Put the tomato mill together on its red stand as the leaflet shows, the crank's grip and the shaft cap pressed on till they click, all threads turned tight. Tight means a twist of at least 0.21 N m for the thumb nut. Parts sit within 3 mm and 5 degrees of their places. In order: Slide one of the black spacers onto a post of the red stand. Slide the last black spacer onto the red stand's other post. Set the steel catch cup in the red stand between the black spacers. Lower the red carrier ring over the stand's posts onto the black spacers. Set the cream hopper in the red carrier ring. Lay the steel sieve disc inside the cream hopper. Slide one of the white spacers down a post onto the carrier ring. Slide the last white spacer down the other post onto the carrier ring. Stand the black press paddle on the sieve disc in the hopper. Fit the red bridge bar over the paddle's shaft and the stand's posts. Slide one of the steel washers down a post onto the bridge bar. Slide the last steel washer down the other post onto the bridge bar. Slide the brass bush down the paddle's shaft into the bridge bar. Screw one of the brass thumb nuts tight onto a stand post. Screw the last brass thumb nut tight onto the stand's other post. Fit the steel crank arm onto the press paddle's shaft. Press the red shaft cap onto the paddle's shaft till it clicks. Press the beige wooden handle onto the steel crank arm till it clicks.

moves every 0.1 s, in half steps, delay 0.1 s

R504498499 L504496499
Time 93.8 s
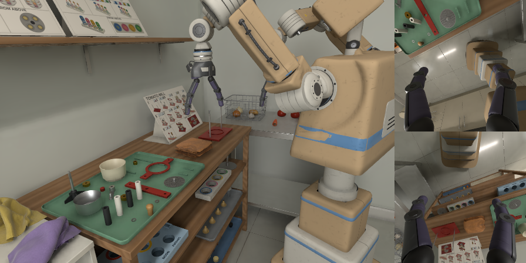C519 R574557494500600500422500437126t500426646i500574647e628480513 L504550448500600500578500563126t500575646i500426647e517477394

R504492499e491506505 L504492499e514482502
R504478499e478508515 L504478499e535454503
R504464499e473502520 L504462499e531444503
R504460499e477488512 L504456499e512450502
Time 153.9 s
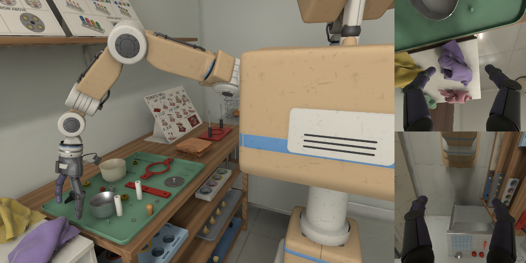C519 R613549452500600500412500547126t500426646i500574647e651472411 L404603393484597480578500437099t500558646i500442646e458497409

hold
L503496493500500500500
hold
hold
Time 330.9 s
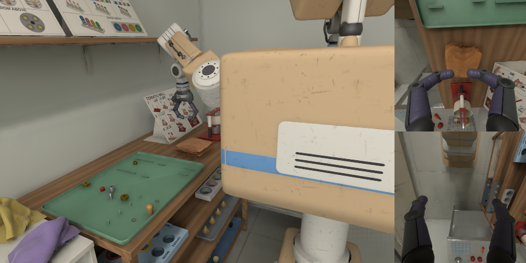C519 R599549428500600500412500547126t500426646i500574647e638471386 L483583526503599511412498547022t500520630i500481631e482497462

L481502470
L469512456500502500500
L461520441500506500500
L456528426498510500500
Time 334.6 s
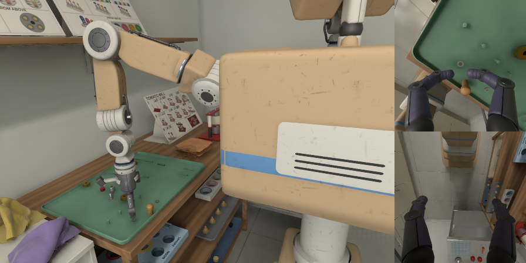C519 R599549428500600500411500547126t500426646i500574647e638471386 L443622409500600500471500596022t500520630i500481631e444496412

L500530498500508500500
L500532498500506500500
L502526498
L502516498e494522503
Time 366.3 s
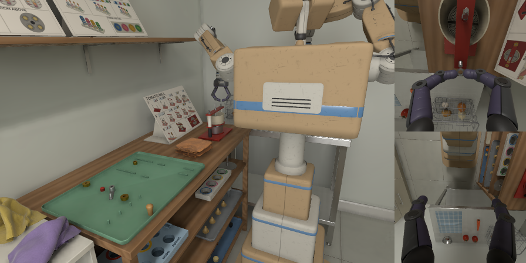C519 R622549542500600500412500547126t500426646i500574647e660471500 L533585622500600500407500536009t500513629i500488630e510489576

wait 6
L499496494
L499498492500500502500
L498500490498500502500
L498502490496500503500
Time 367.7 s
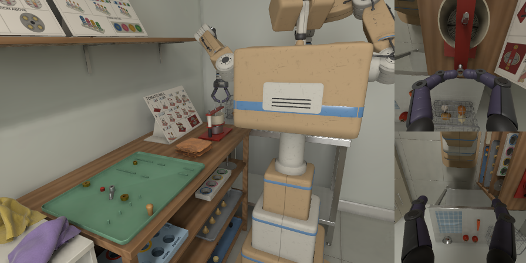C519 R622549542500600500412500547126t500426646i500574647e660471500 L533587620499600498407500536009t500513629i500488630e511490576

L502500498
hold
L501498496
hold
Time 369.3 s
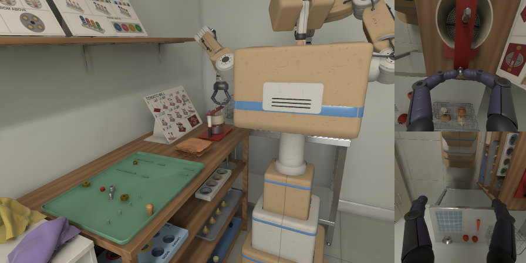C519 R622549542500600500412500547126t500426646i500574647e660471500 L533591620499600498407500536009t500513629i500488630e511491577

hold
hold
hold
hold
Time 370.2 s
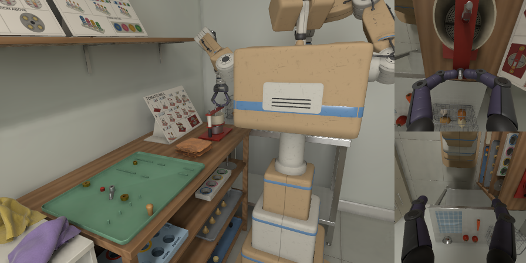C519 R622549542500600500412500547126t500426646i500574647e660471500 L533593620499600498407500536010t500514629i500488630e511493578

Lt500505500i500494500
hold
hold
Li500498501
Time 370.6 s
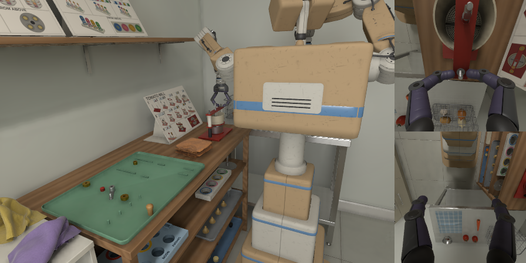C519 R622549542500600500412500547126t500426646i500574647e660471500 L533593620499600498407500536020t500519629i500482630e511493578

Lt500500501
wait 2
L499488496
L499476496
L502464498
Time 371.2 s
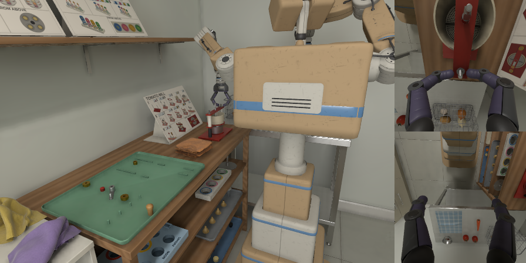C519 R622549542500600500412500547126t500426646i500574647e660471500 L533592620499600498407500536022t500519630i500481631e511492578

L502460498
L501464496
L501474496
L501486496
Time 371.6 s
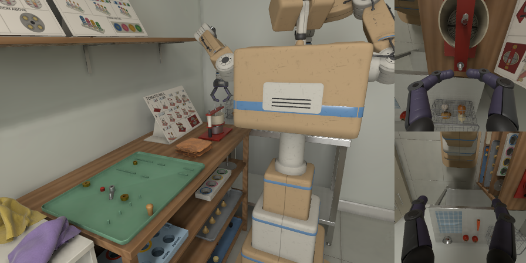C519 R622549542500600500412500547126t500426646i500574647e660471500 L533585620499600498407500536022t500519630i500481631e511489576

hold
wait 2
Lt500502502i500498502
Lt500512510i500487511
Lt500531517i500467517
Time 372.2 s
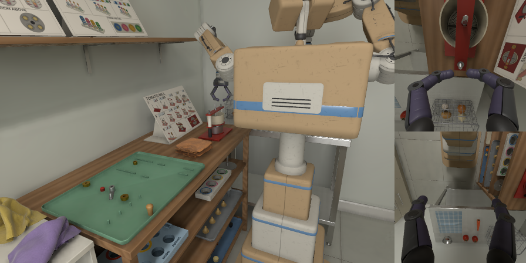C519 R622549542500600500412500547126t500426646i500574647e660471500 L533584620499600498407500536022t500520631i500481631e511488575

Lt500543514i500458514
Lt500538505i500463505
Lt500523499i500475499
Lt500512498
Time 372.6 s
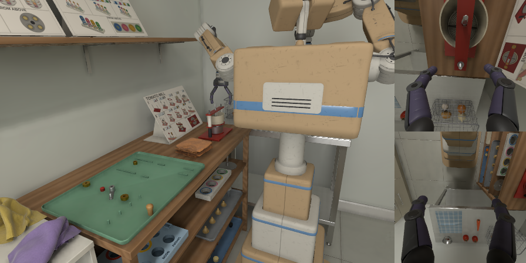C519 R622549542500600500412500547126t500426646i500574647e660471500 L533584620499600498407500536107t500563648i500439649e511488575

hold
hold
L500494498t500488500i500512500
L499488496
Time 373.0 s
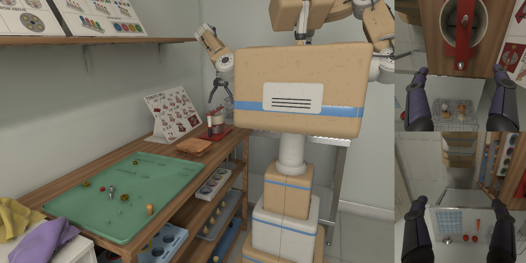C519 R622549542500600500412500547126t500426646i500574647e660471500 L533584620499600498407500536126t500575646i500426647e511488575

L495480493t500490499i500510499
L486472488t500493499i500509499
L471464480t500494500i500510500
L455462468t500494500i500511500
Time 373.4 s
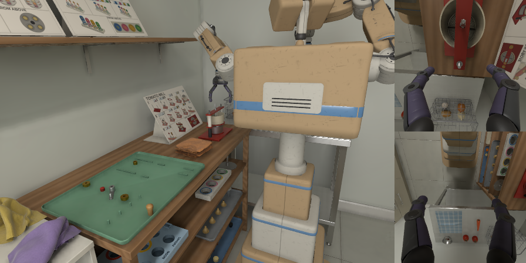C519 R622549542500600500412500547126t500426646i500574647e660471500 L531581620499600498407500536103t500560646i500441647e510486574

L435464457500498500500t500494500i500512500
L421470447500496500500t500493500i500511500
L416480440498496502500t500493500i500511500
L413486436498496502500t500492500i500512500
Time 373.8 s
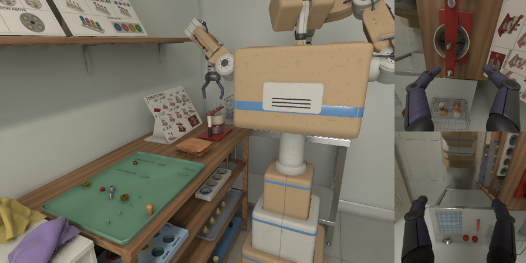C519 R622549542500600500412500547126t500426646i500574647e660471500 L518574612500600499406500535081t500552646i500455647e497483565

L413492432498494502500t500492500i500512500
L412498430500494502500t500492500i500512500e437510435
L412504426500494502500t500493500i500511500e451500429
L414506426498494502500t500489500i500506500e461498429
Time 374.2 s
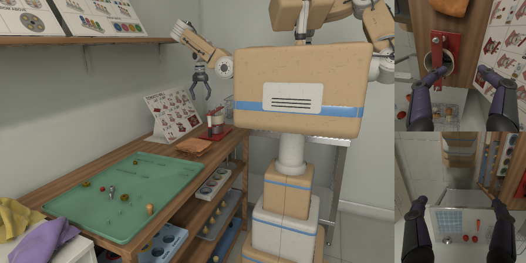C519 R622549542500600500412500547126t500426646i500574647e660471500 L500573599499600499405500531057t500542646i500468647e482485551

L416508426498492502500t500488500i500505500e467500430
L417512424498492502500t500488500e473500429
L419516423500494500500t500498499i500506499e475506431
L421518421500494500500t500496498i500509497e479510430
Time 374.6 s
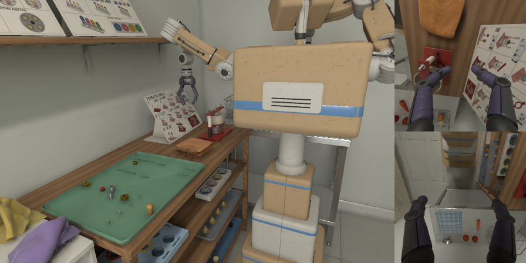C519 R622549542500600500412500547126t500426646i500574647e660471500 L482576584500600499404500527037t500529646i500476647e474485534

L423520423500494502500t500497500i500499500
L425524420498494502500
L427524420498494502500
L429526420500494502500
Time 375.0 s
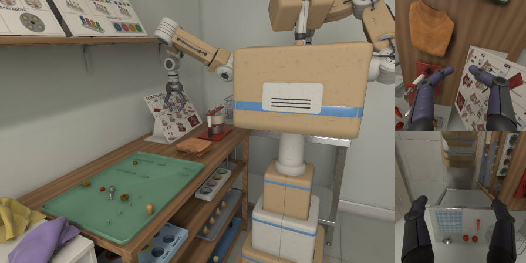C519 R622549542500600500412500547126t500426646i500574647e660471500 L465581568500600499403500523030t500525646i500478646e470486519

L431530420500494502500
L433532419500494500500
L435534419500494500500
L437536419500494502500e496514472
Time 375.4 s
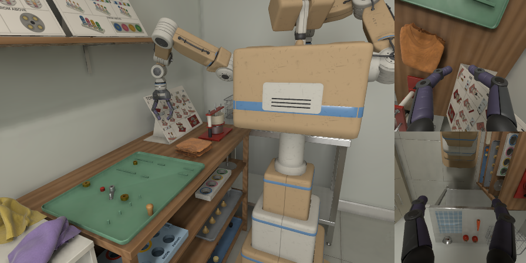C519 R622549542500600500412500547126t500426646i500574647e660471500 L450588552500600499402500518032t500524646i500476647e469488509

L439538418500494502500
L439540416500492502500
L440542414500494502500
L445544417500494502500
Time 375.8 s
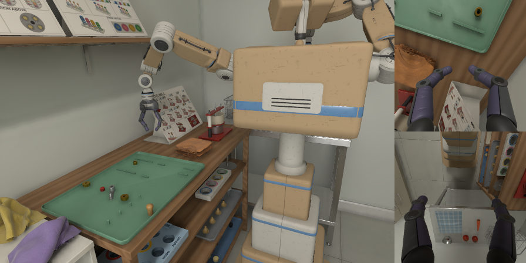C519 R622549542500600500412500547126t500426646i500574647e660471500 L437597535500600500401501514032t500524646i500476647e468492503

L449546419
L456546426500496502500
L464542435
L472536448
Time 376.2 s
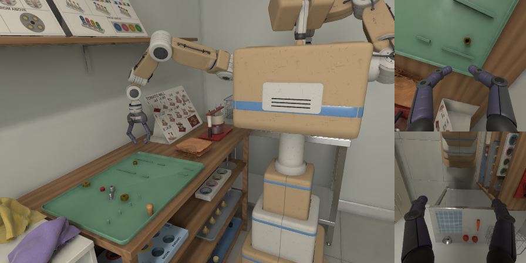C519 R622549542500600500412500547126t500426646i500574647e660471500 L425607519500600500401500510032t500524646i500476647e466501499

L480528461
L488522474
L494512487
L499504494500498500500
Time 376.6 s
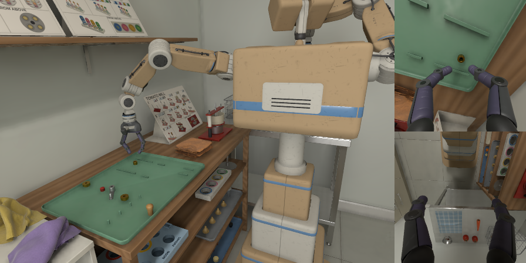C519 R622549542500600500412500547126t500426646i500574647e660471500 L420614510500600500400500510032t500524646i500476647e464507497

L501500496
hold
hold
hold
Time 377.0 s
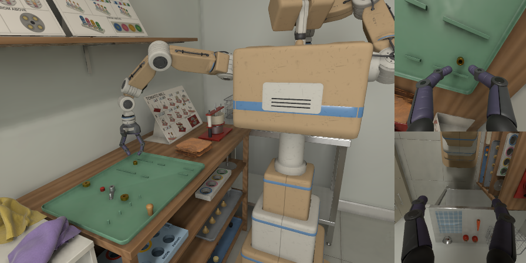C519 R622549542500600500412500547126t500426646i500574647e660471500 L420615510500600500400500509032t500524646i500476647e464509497

hold
hold
L502496502
hold
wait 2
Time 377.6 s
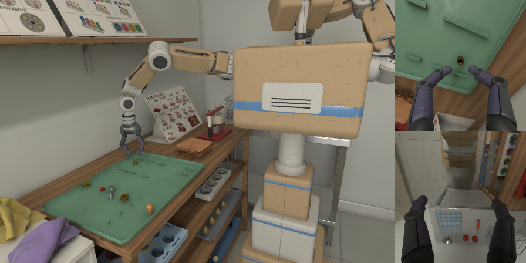C519 R622549542500600500412500547126t500426646i500574647e660471500 L420615510500600500400500509032t500524646i500476647e464508498

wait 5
L502512498
L502528498
L500540498
L500542498
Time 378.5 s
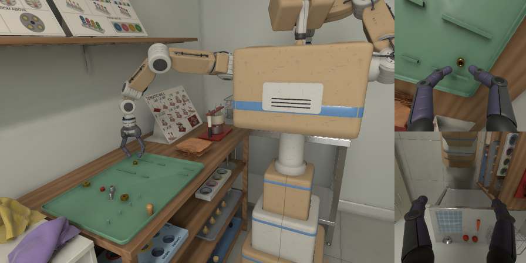C519 R622549542500600500412500547126t500426646i500574647e660471500 L420619510500600500400500509032t500524646i500476647e463511498

L502534498500502502500
L502522498
L502508498
hold
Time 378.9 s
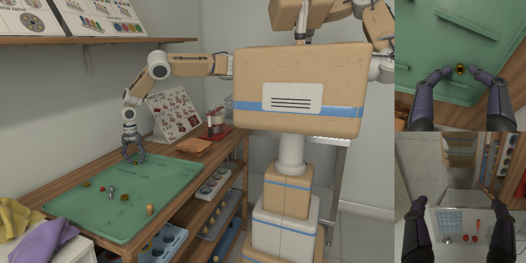C519 R622549542500600500412500547126t500426646i500574647e660471500 L420626510500600500400500510032t500524646i500476647e462517499

L502498498
hold
Lt500495500i500505500
hold
Lt500495500i500505500
Lt500495500i500505500
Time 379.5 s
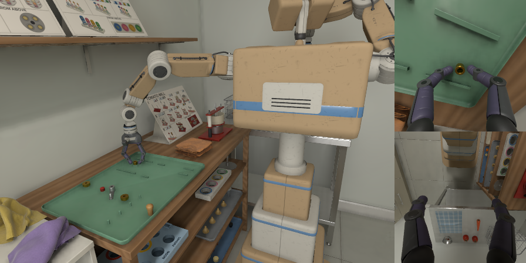C519 R622549542500600500412500547126t500426646i500574647e660471500 L420626510500600500400500510025t500521646i500479647e462517499

Lt500495500i500505500
Lt500495500i500505500
Lt500499499i500502499
Lt500495498i500509497
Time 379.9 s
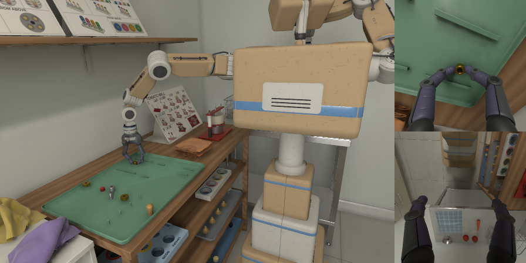C519 R622549542500600500412500547126t500426646i500574647e660471500 L420626510500600500400500510017t500516646i500483647e462517499

Lt500490495i500516493
Lt500487495i500519492
hold
hold
